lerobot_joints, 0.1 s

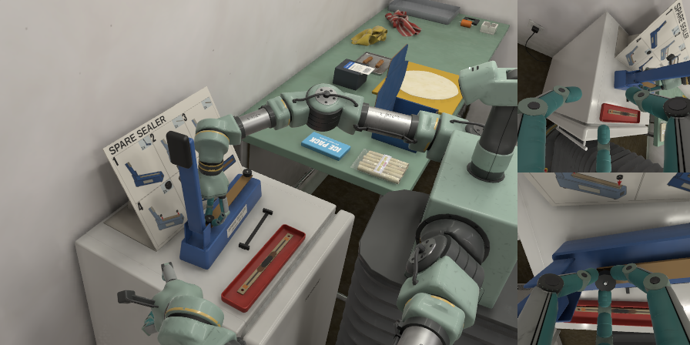R joints 98 -7 -111 48 -94 90 -29, 597 68 99, 0 7 -100, -60 -80 -5, 21, tips 0 -16 145, 18 8 146, -16 11 146. L joints 33 91 -28 106 -76 61 -51, 473 409 221, 54 -55 -64, 49 -41 77, 63, tips 0 40 146, 34 -20 147, -34 -20 147. Torso joints 369. Base. Camera 102 903 968, 32 -74 -59, -90 -44 6
{"right_j1.pos": 97.6, "right_j2.pos": -6.6, "right_j3.pos": -111.2, "right_j4.pos": 48.0, "right_j5.pos": -93.8, "right_j6.pos": 90.4, "right_j7.pos": -28.9, "right_grip.pos": 15, "right_thumb_x.pos": 0.0, "right_thumb_y.pos": -16.2, "right_thumb_z.pos": 145.3, "right_index_x.pos": 17.9, "right_index_y.pos": 8.2, "right_index_z.pos": 145.9, "right_middle_x.pos": -16.1, "right_middle_y.pos": 10.9, "right_middle_z.pos": 145.9, "left_j1.pos": 32.9, "left_j2.pos": 91.0, "left_j3.pos": -27.7, "left_j4.pos": 106.3, "left_j5.pos": -75.6, "left_j6.pos": 61.1, "left_j7.pos": -51.5, "left_grip.pos": 45, "left_thumb_x.pos": 0.0, "left_thumb_y.pos": 39.7, "left_thumb_z.pos": 146.3, "left_index_x.pos": 34.4, "left_index_y.pos": -20.0, "left_index_z.pos": 146.9, "left_middle_x.pos": -34.0, "left_middle_y.pos": -19.8, "left_middle_z.pos": 146.7, "t1.pos": 369.4, "forward.pos": 0.0, "left.pos": 0.0, "turn_left.pos": 0.0}

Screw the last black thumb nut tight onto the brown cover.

{"right_j1.pos": 97.4, "right_j2.pos": -6.6, "right_j3.pos": -110.9, "right_j4.pos": 48.5, "right_j5.pos": -94.4, "right_j6.pos": 90.6, "right_j7.pos": 8.2, "right_grip.pos": 4, "right_thumb_x.pos": 0.0, "right_thumb_y.pos": -7.1, "right_thumb_z.pos": 140.9, "right_index_x.pos": 0.4, "right_index_y.pos": 2.7, "right_index_z.pos": 137.9, "right_middle_x.pos": -2.2, "right_middle_y.pos": -0.2, "right_middle_z.pos": 137.9, "left_j1.pos": 32.9, "left_j2.pos": 91.3, "left_j3.pos": -27.7, "left_j4.pos": 106.5, "left_j5.pos": -75.4, "left_j6.pos": 60.9, "left_j7.pos": -51.5, "left_grip.pos": 45, "left_thumb_x.pos": 0.0, "left_thumb_y.pos": 39.8, "left_thumb_z.pos": 146.1, "left_index_x.pos": 34.3, "left_index_y.pos": -20.0, "left_index_z.pos": 146.9, "left_middle_x.pos": -33.8, "left_middle_y.pos": -19.8, "left_middle_z.pos": 146.8, "t1.pos": 369.3, "forward.pos": -0.1, "left.pos": -0.1, "turn_left.pos": 0.0}
